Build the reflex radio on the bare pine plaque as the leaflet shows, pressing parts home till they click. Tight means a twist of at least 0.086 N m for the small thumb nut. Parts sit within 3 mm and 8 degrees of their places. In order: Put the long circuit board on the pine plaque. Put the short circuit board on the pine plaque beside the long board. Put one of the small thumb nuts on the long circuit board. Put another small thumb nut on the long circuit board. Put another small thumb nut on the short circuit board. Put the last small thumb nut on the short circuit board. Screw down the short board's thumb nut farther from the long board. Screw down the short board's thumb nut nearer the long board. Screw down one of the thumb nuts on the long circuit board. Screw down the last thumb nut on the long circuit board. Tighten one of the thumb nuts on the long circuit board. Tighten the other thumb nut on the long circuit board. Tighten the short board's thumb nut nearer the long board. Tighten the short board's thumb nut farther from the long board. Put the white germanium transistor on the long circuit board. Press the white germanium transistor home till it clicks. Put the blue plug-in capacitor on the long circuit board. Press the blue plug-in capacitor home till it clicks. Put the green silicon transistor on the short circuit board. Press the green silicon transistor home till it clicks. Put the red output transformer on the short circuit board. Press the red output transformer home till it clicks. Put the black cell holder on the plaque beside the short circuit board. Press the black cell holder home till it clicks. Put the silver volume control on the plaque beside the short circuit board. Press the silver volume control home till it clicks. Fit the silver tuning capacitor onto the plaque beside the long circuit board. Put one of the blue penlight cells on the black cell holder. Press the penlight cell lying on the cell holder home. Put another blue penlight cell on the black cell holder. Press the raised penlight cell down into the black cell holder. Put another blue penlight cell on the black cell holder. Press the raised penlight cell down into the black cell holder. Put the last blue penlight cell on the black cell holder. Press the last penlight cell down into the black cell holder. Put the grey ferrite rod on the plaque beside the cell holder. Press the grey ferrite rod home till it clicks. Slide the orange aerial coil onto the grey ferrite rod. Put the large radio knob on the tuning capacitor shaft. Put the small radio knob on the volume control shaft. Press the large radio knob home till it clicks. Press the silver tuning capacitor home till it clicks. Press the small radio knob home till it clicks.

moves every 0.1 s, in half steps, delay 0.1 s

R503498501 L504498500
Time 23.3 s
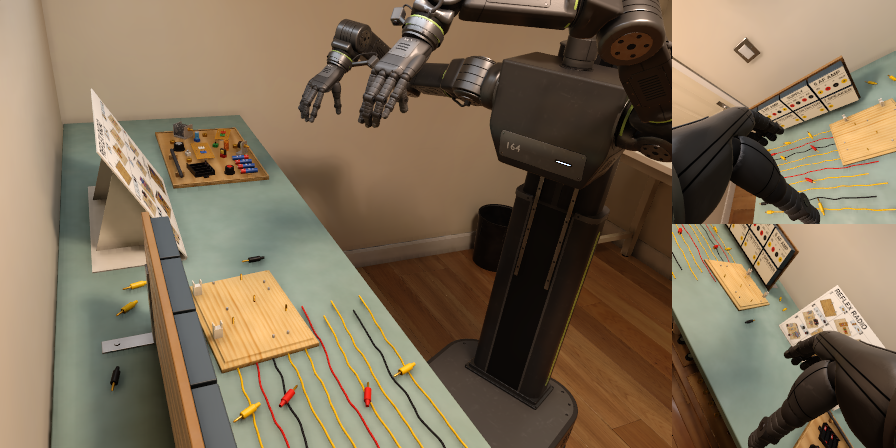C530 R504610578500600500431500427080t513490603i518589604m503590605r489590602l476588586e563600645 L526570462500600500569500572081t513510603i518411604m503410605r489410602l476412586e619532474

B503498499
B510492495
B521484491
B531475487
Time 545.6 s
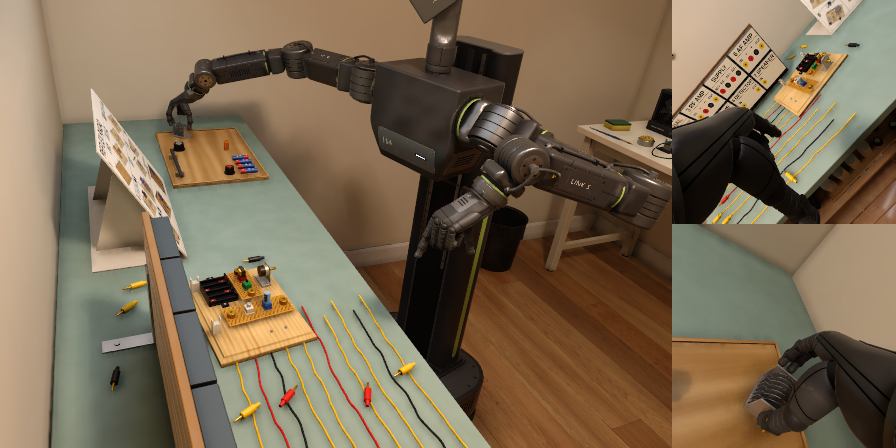C530 R388660683501600500408501540052t513508604i520572606m505572605r492534555l482533550e483600674 L559628455500600500597500522060t513511603i513412604m505464562r491467556l482467551e650607478

Rt500505500i500496500m500495500
Ri500496500m500495500
Rt500504500i500496500m501500500
Rt500499500i500499500
Rt500509499i500497499m500496499r500500499
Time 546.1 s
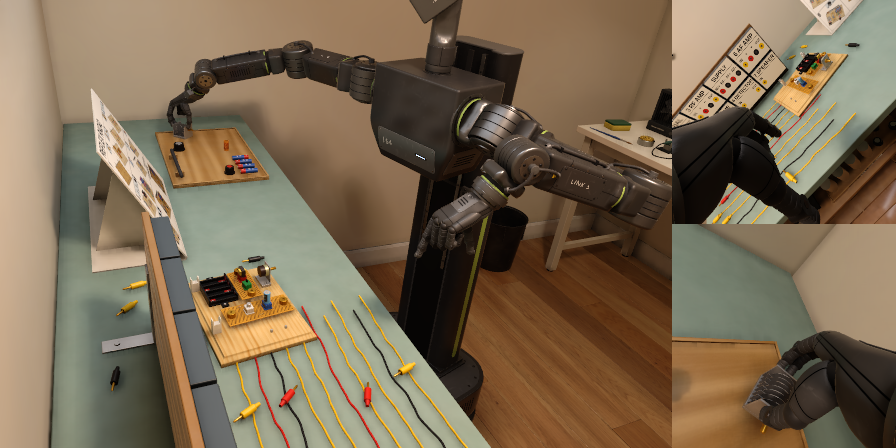C530 R388660683501600500408501540044t513511605i520567606m505568605r492534555l482533550e483600674 L559628455500600500597500522060t513511603i513412604m505464562r491467556l482467551e650607478

Rt501520496i499491498m499490498r500500498l500500498
Rt502531492i499485498m499485497
R502494499i499485498r500500498l501500498
R502490499t503530491i499484497m500484496r500500498l501500498
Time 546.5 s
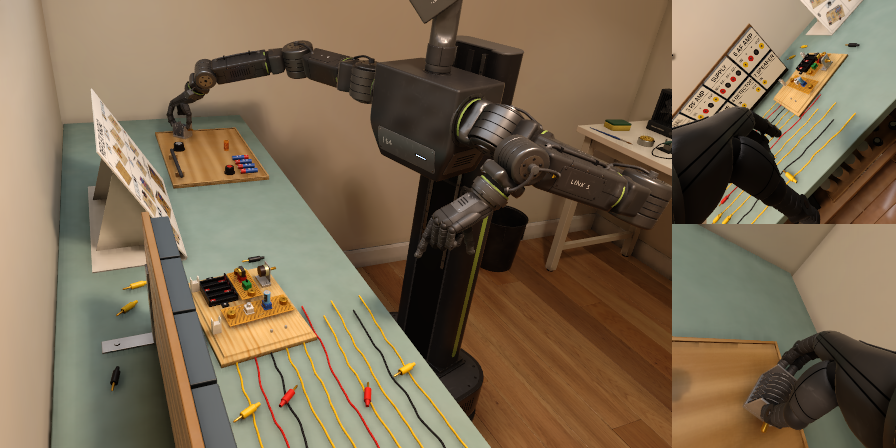C530 R388660683501600500408501540040t513514604i520567605m505567605r492534554l482533548e483600674 L559628455500600500597500522060t513511603i513412604m505464562r491467556l482467551e650607478

R503472501r500500498
R503450501r500500498l500500498
R503430501
R503422501r500500498l500500498
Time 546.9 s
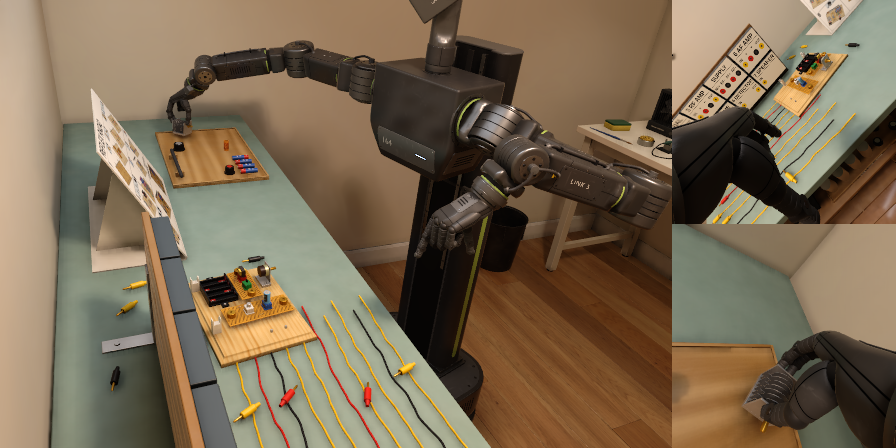C530 R388656683501600500408501540040t513514604i520566605m505567605r492534551l482533546e484599675 L559628455500600500597500522060t513511603i513412604m505464562r491467556l482467551e650607478

R503436501
R503458501
Rt502530491r500500498l500501498
hold
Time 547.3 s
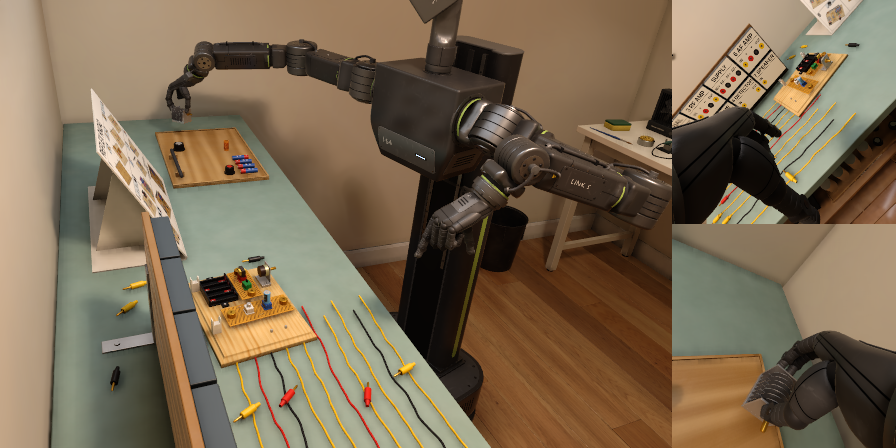C530 R388647683501600500408501540040t513514604i520566605m505567605r492534550l482533544e485599676 L559628455500600500597500522060t513511603i513412604m505464562r491467556l482467551e650607478

hold
hold
Rr500501499l500501499
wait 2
B501501500
Rr499501499 B503507498
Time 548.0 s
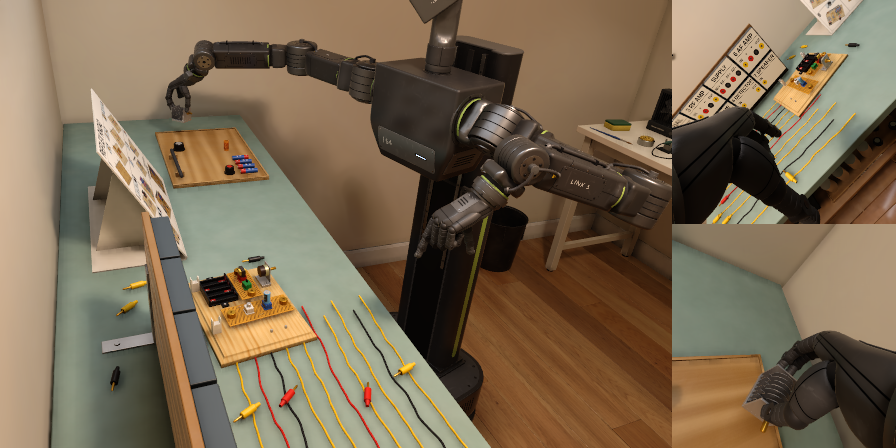C530 R388647683501600500408501540040t513514604i520566605m505567605r492535547l482535542e485599676 L559628455500600500597500522060t513511603i513412604m505464562r491467556l482467551e650607477

R504498498 B507517495
B511529492
B516539489
B520547486
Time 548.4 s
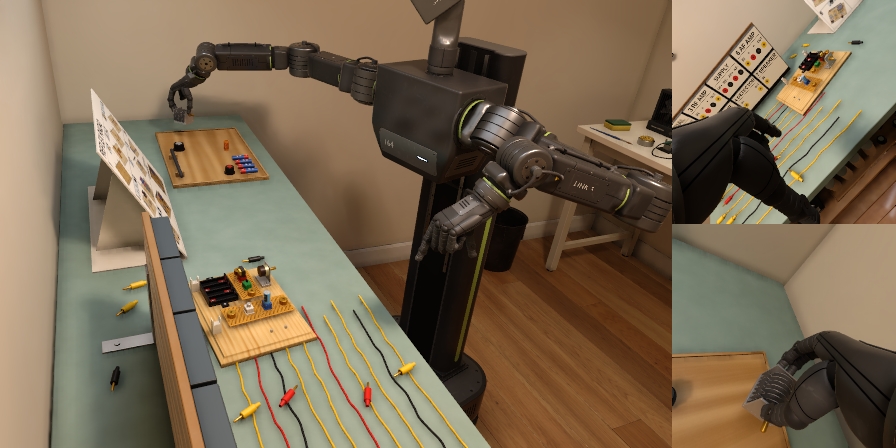C530 R391647680501600500409501541040t513514604i520566605m505567605r491536547l482535542e488599671 L559628450500600499598500521060t513511603i513412604m505464562r491467556l482467551e651607470

R501496497500500500500 B523553484
B524558483
B525561482
B526562482
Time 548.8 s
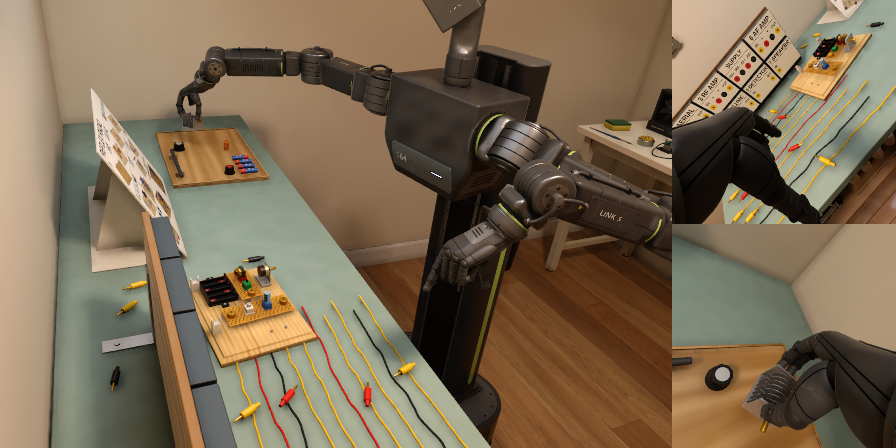C530 R402647664501600500411501545040t513514604i520566605m505567605r491536547l482535542e498599651 L559628427500600500599500517060t513511603i513412604m505464562r491467556l482467551e652607444

R504496498 B526561482
B525558483
B523553485
B519546487
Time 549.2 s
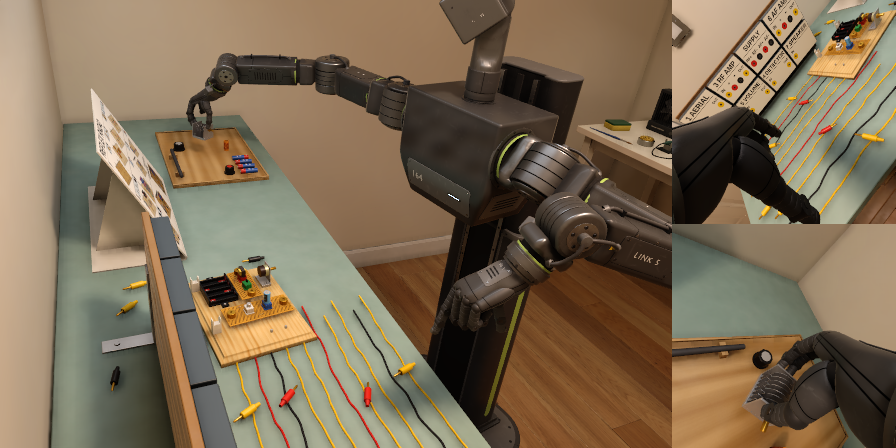C530 R414646646501600500413501550040t513514604i520566605m505567605r491536547l482535542e509599628 L558628401500600500599500512060t513511603i513412604m505464562r491467556l482467551e651607413

B515538489
B511528492
B507517495
B503507498
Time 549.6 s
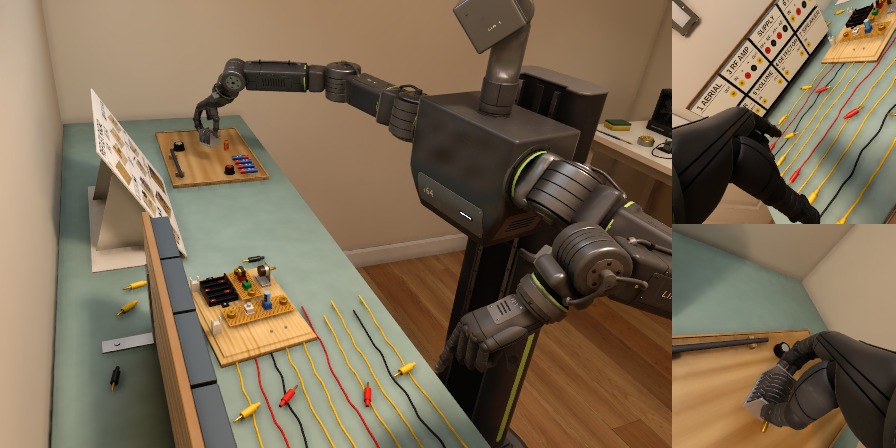C530 R421646633501600500415501553040t513514604i520566605m505567605r491536547l482535542e515599613 L557629384500600500600500508060t513511603i513412604m505464562r491467556l482467551e650607393

hold
hold
hold
hold
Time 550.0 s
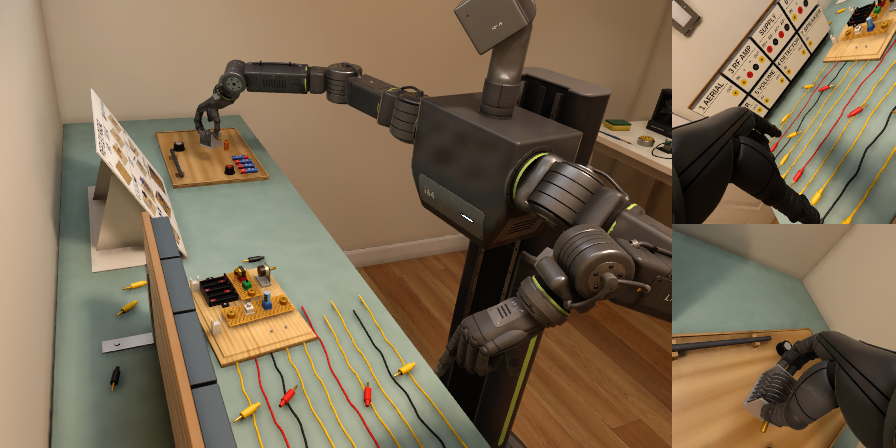C530 R421647633501600499415501553040t513514604i520566605m505567605r491536547l482535542e516599612 L556628383500600500600500508060t513511603i513412604m505464562r491467556l482467551e650607391

hold
hold
hold
hold
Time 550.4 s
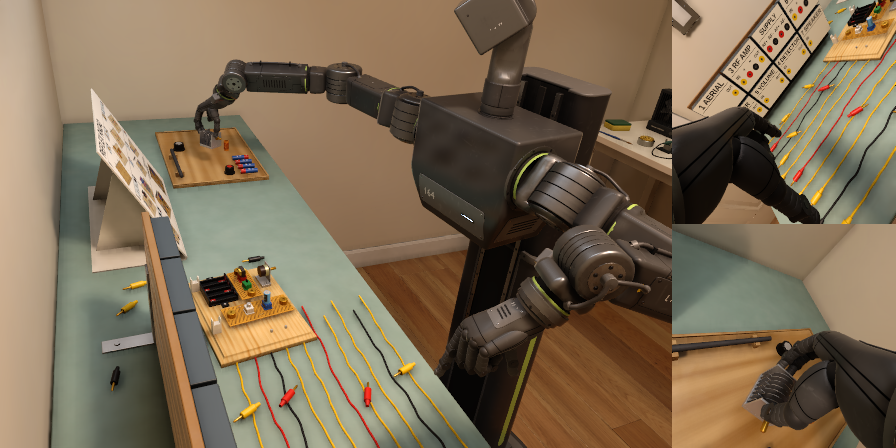C530 R421647633501600500415501553040t513514604i520566605m505567605r491536547l482535542e516599612 L556628382500600500600500508060t513511603i513412604m505464562r491467556l482467551e650607391

hold
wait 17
R505494496
R512480474500494500500
R522466445500486500500
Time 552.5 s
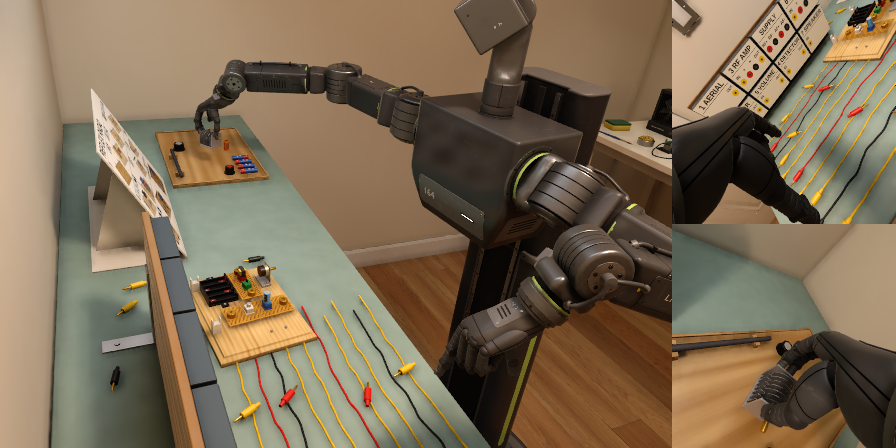C530 R421646632501600500415501553040t513514604i520566605m505567605r491536547l482535542e516599612 L556628383500600500600500508060t513511603i513412604m505464562r491467556l482467551e650607391

R537466404501476502500
R549476369501468502500
R558488347501464502500
R563494333500462500500e544504516
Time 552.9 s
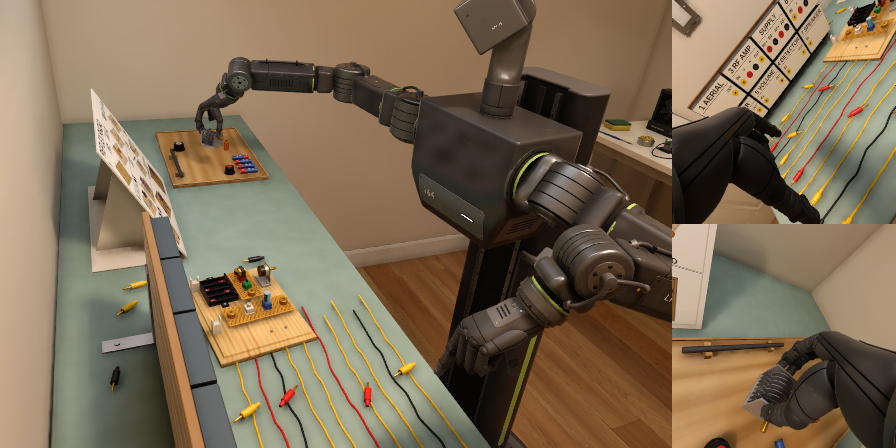C530 R425643621500600500410500544040t513514604i520566605m505567605r491536547l482535542e522599615 L556628383500600500600500508060t513511603i513412604m505464562r491467556l482467551e650607391

R564496330500460500500e532508511
R563498329500460500500
R564498330500458500500
R563498329499458498500
